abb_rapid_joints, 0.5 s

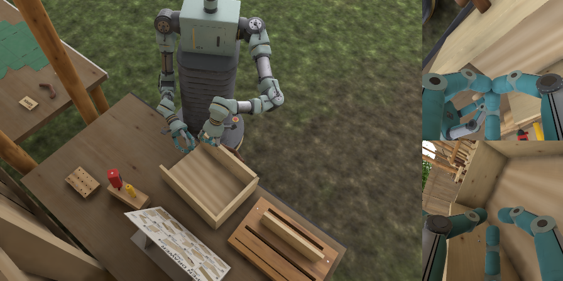R joints 12 2 -11 109 55 -60 166, 577 -24 889, 76 61 -22, -17 -14 -97, 16, tips 0 -16 147, 14 8 147, -13 8 147. L joints 72 21 -61 91 112 -124 -32, 561 69 943, 14 -16 -98, 72 69 -1, 1, tips 0 7 132, 8 -5 133, -8 -4 133. Torso joints 353. Base. Camera 1274 146 2141, -52 -5 -86, -13 99 2
T_ROB_R: MoveAbsJ [12.3,1.6,-10.7,109.5,54.7,-59.5,166.2], vmax, fine, tool0;
T_ROB_R: g_MoveTo 15.8;
T_ROB_R: Set_thumb [0.0,-16.1,146.6];
T_ROB_R: Set_index [14.0,7.8,146.9];
T_ROB_R: Set_middle [-13.4,8.0,146.7];
T_ROB_L: MoveAbsJ [71.9,21.4,-61.0,91.5,112.4,-123.5,-31.8], vmax, fine, tool0;
T_ROB_L: g_MoveTo 1.4;
T_ROB_L: Set_thumb [0.0,7.3,132.0];
T_ROB_L: Set_index [8.5,-4.8,132.5];
T_ROB_L: Set_middle [-7.9,-4.4,132.7];
Set_torso [352.8];
Set_base [0.0,0.0,0.0];

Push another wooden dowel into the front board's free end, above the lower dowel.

T_ROB_R: MoveAbsJ [12.3,1.6,-10.7,109.7,54.7,-59.7,166.4], vmax, fine, tool0;
T_ROB_R: g_MoveTo 16.3;
T_ROB_R: Set_thumb [0.0,-15.7,146.8];
T_ROB_R: Set_index [14.3,8.0,147.0];
T_ROB_R: Set_middle [-13.7,8.2,146.8];
T_ROB_L: MoveAbsJ [72.6,1.8,-64.5,60.8,96.0,-123.3,-46.9], vmax, fine, tool0;
T_ROB_L: g_MoveTo 0.5;
T_ROB_L: Set_thumb [0.0,5.4,130.0];
T_ROB_L: Set_index [2.6,-3.5,129.3];
T_ROB_L: Set_middle [-2.1,-3.0,129.5];
Set_base [0.0,-0.1,0.0];
